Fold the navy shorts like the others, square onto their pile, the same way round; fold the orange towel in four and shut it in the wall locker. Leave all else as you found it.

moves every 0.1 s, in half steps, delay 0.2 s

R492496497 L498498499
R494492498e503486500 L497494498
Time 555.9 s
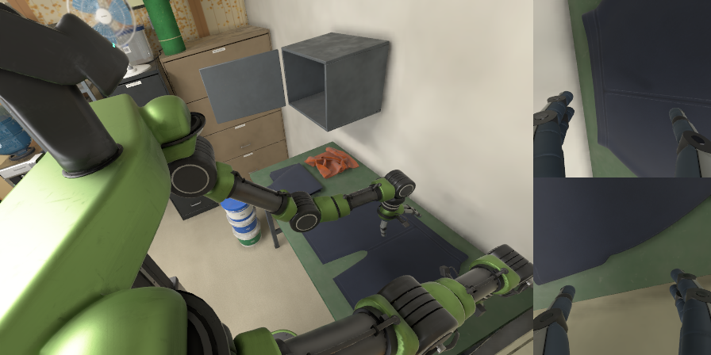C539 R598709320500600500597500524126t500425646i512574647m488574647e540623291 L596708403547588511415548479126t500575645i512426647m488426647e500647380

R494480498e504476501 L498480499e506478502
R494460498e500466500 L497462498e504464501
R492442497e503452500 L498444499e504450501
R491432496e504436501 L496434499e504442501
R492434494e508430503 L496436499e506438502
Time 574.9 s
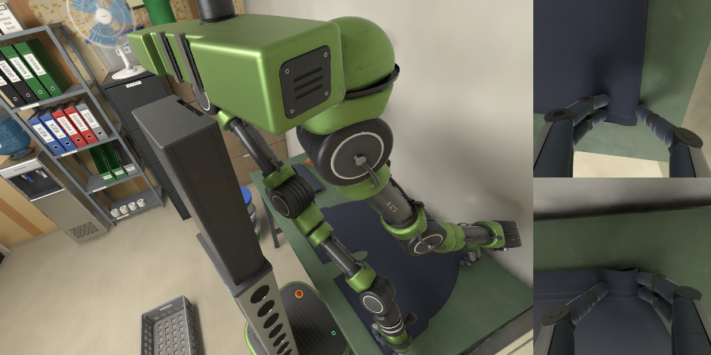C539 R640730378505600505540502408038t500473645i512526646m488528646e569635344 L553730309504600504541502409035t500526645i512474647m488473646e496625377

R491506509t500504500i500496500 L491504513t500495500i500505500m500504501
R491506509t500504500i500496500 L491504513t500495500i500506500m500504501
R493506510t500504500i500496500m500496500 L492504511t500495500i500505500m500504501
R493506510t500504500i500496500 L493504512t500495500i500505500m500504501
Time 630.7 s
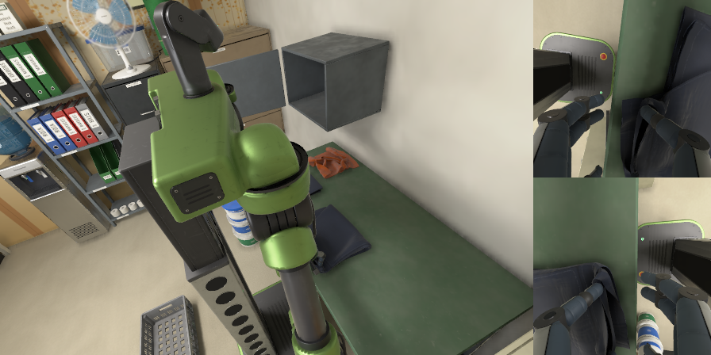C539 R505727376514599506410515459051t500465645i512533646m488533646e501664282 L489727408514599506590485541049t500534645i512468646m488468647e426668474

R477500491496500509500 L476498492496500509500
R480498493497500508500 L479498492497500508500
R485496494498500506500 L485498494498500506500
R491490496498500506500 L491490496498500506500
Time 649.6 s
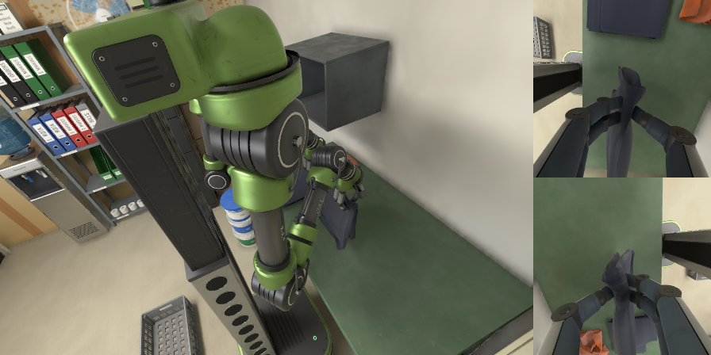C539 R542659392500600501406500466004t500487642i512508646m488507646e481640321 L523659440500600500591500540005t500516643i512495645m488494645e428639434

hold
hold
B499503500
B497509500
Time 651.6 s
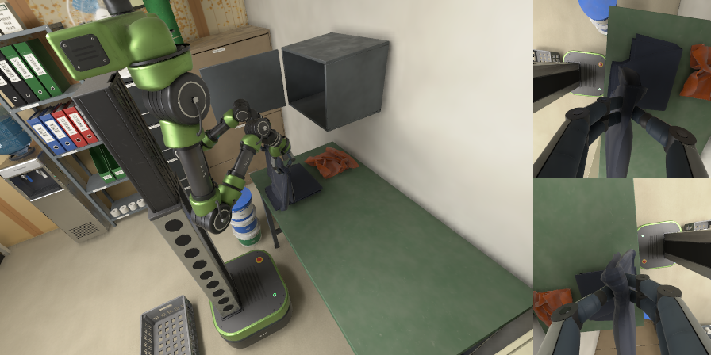C539 R488659455500600501406500467004t500487642i512508646m488507646e429640381 L470659503500600500592500539005t500516643i512495645m488494645e377639495

B488536499
B491527499
B494518499
B497509500
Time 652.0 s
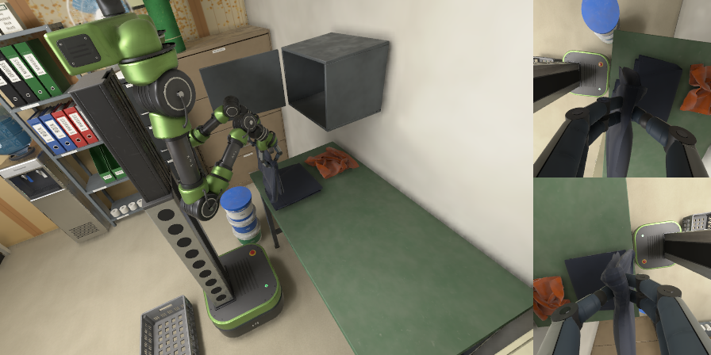C539 R476659469500600501406500467004t500487642i512508646m488507646e416639396 L458659517500600500592500539005t500516643i512495645m488494645e365639511

R505500494500500500500
hold
hold
R497498500
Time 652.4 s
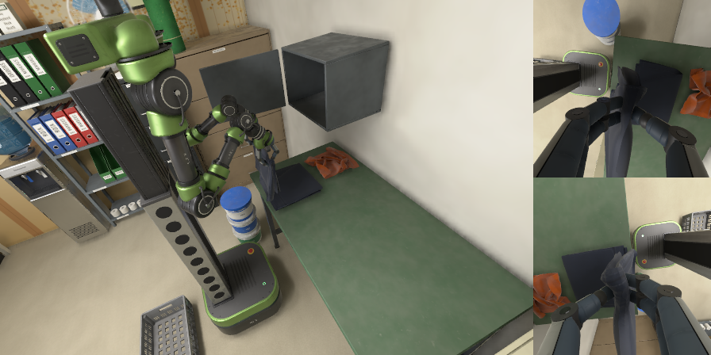C539 R474659471500600501406500467004t500487642i512508646m488507646e413640400 L456659519500600500592500539005t500516643i512495645m488494645e361639515

hold
hold
hold
hold
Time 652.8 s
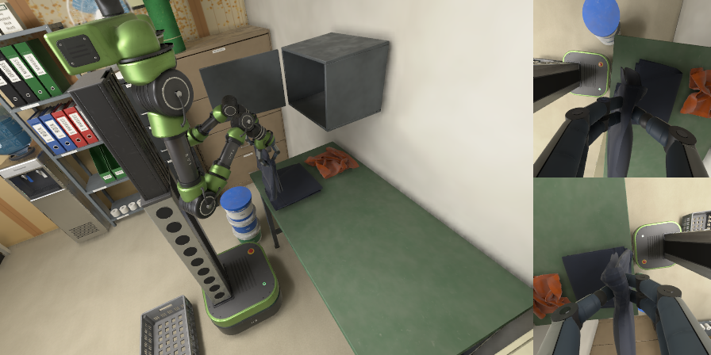C539 R474659471500600501406500467004t500487642i512508646m488507646e413640400 L456659519500600500592500539005t500516643i512495645m488494645e361639515

hold
hold
hold
hold
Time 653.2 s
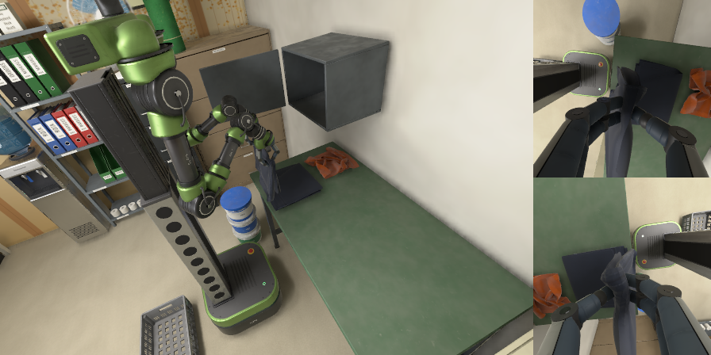C539 R474659471500600501406500467004t500487642i512508646m488507646e413640400 L456659519500600500592500539005t500516643i512495645m488494645e361639515

hold
hold
hold
hold
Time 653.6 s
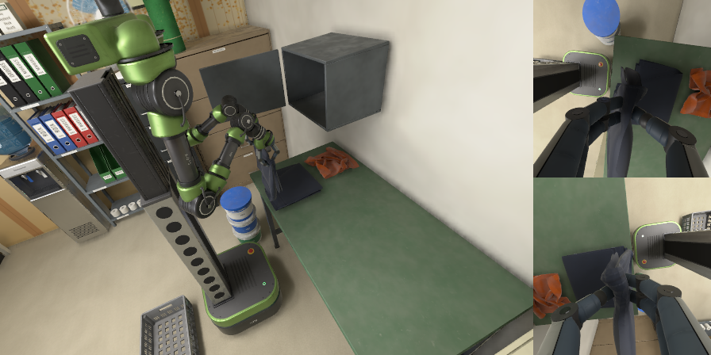C539 R474659471500600501406500467004t500487642i512508646m488507646e413640400 L456659519500600500592500539005t500516643i512495645m488494645e361639515

hold
hold
hold
hold
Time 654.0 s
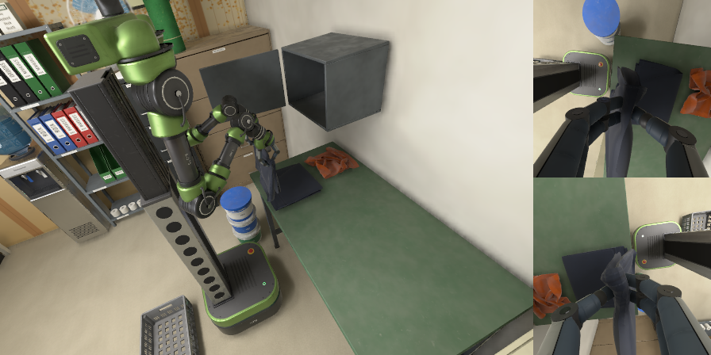C539 R474659471500600501406500467004t500487642i512508646m488507646e413640400 L456659519500600500592500539005t500516643i512495645m488494645e361639515

hold
hold
hold
hold
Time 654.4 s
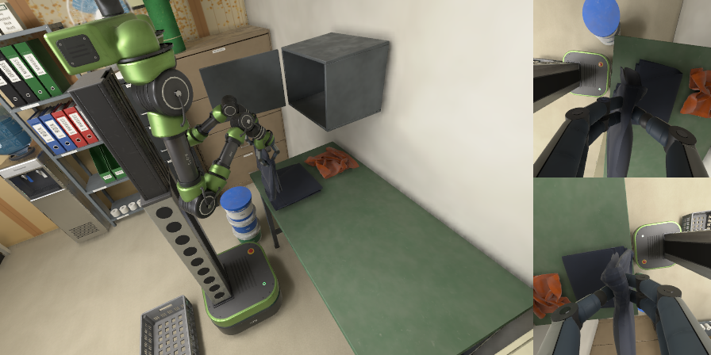C539 R474659471500600501406500467004t500487642i512508646m488507646e413640400 L456659519500600500592500539005t500516643i512495645m488494645e361639515

hold
hold
hold
hold
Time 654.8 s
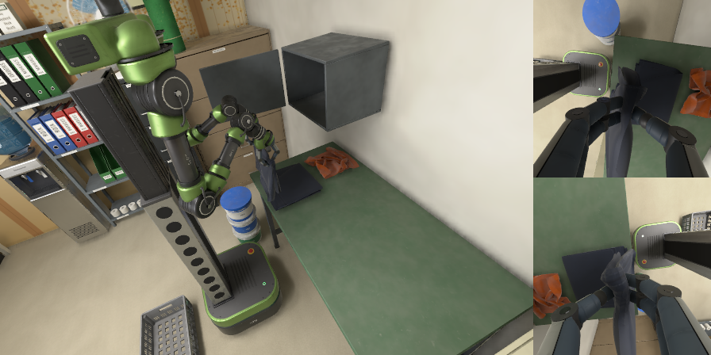C539 R474659471500600501406500467004t500487642i512508646m488507646e413640400 L456659519500600500592500539005t500516643i512495645m488494645e361639515

hold
hold
hold
hold
